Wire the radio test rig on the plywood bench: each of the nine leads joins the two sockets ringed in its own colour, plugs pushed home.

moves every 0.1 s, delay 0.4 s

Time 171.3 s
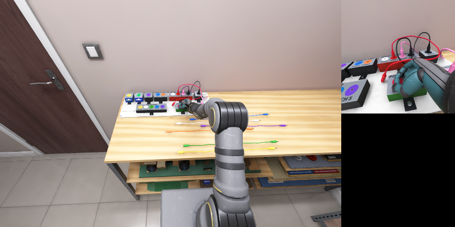C547 R520654411428562531540500592000t514535591i517542592m505537556e546574314

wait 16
R500501500
hold
hold
hold
hold
hold
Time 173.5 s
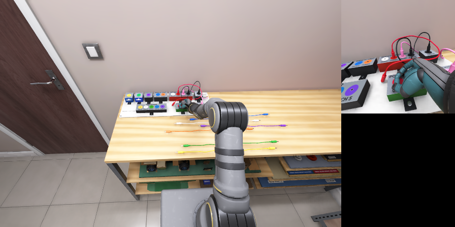C547 R520655411428562531540500592000t514535591i517542592m505538553e546574314

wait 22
R502500499i502490493
Rt501503497i500498497m500499502
R503500499t500491500i499512500m500498506
R503500499t500484500i498520500m500499508
R504500498t500485499
R504500498t499488500i498511500m500501504
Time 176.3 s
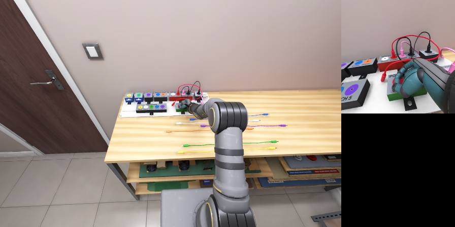C547 R520655411428562531540500592000t514535591i516542592m505538553e546574314

Rm500500502
hold
hold
hold
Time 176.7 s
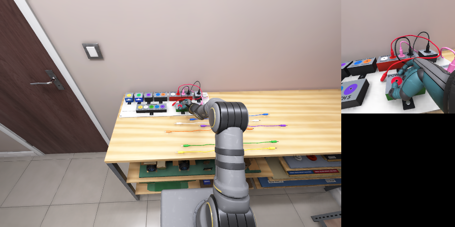C547 R521655410428562531540500592017t514519590i514561592m505537561e547574314

R504493499
R507485497
R511474495
R514465494
R515459494
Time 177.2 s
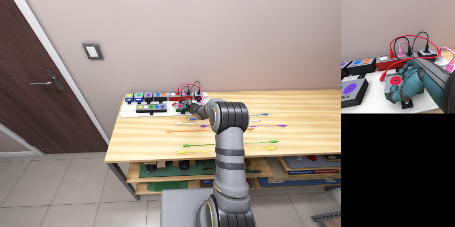C547 R521655410428562531540500592020t513516591i514562592m505536562e547574314

R514456494
R512461495
R510469496
R506480497
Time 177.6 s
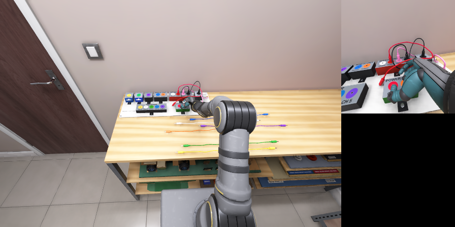C547 R525646408428562531540500592020t513516591i514562592m505536562e549569309

hold
hold
hold
hold
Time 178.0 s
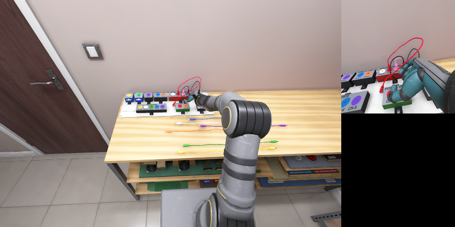C547 R528636407428562531540500592020t513516591i514562592m505536562e551564304

hold
hold
hold
R499501491t501503500i501497500
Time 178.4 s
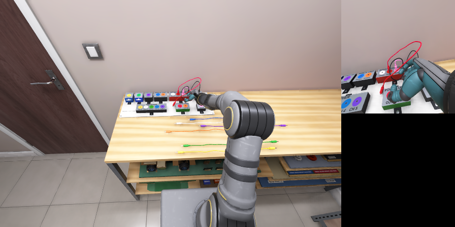C547 R528634407428562531540500592020t513516591i514562592m505536562e551563303

R496500482500499500500t500502499i500498499
R488493480502496498500t501505499i501495499m500500499
R479484486503492496500t500503500i500497500m500500501
R469476503505486490500t500502500i500497500m500500499
R462473519505481484500t500499500i500500501m500500501
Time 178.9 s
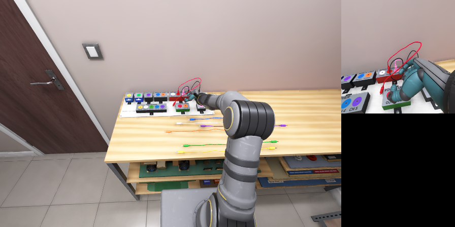C547 R528634407428562531540500592020t513517591i514562592m505536562e551563303

R463479528503479477500t500499500i500498500
R468487529501480471500t501504499i501494498m500500498
R477497525499483467500t501501500i500501500m500501500
R483506521498486464500i500502500
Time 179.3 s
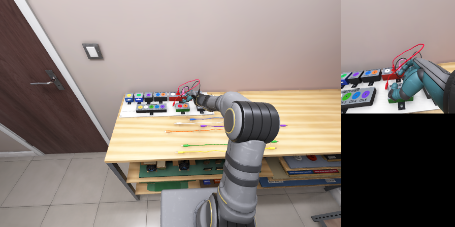C547 R523631402428564528534496594014t514521590i514558591m505536562e550560299

R488517517497488463500m500500501
R492528515496489463500
R494537513495489463500
R496541511495489464500
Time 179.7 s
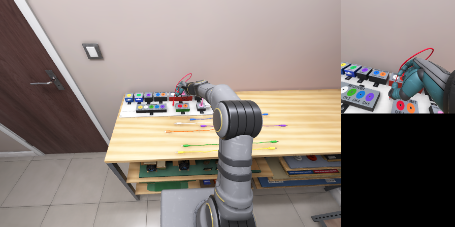C547 R513626409443581515510488599011t514522590i515554591m505536561e544564304

R497539509495491469500
R498532507496493476500
R499521504498496485500
hold
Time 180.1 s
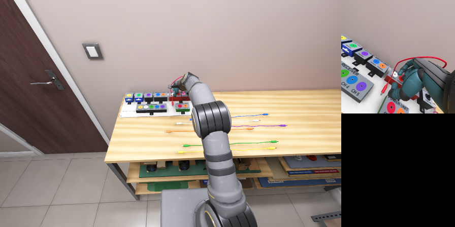C547 R510634414476597507493491599013t515521590i514558591m505537562e532572310

hold
hold
hold
hold
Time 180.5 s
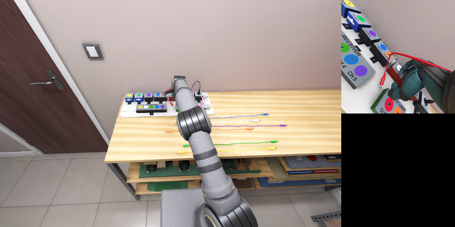C547 R510645416505600501483500598013t515521590i514558591m505537562e524581314

R500502500501505502500
R499504499502510504500t500503499i500498499
R498508499504518507500t500501500i500499500
R497510498506523510500t500503499i500497499
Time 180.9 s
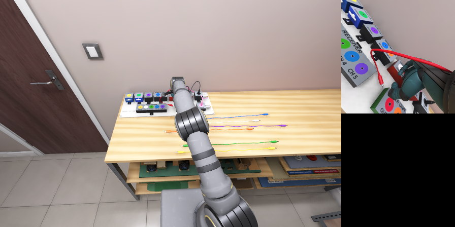C547 R510646417507600502482500598013t515521590i514558591m505537562e523582314

R496512498507528511500t500506498i501494498m500500497
R495513498507529512500t500499501i500501501m500500501
R495515499506525510500t500498501i500502501m500500501
R496516500505520508500
